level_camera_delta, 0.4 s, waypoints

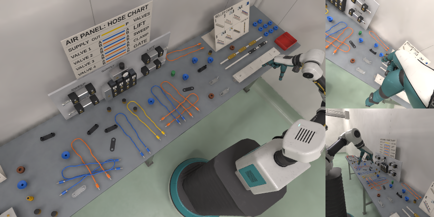R 722 961 716, 0 100 -7, -66 6 75, 72, tips 15 -12 123, 16 105 124, 6 44 75, -10 40 66, -22 39 60. Base. Camera 2301, 10 90 43, 99 -11 0

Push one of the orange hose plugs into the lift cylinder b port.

R419627503488472508499t500500500i500500500m500500500r500500501l500500500
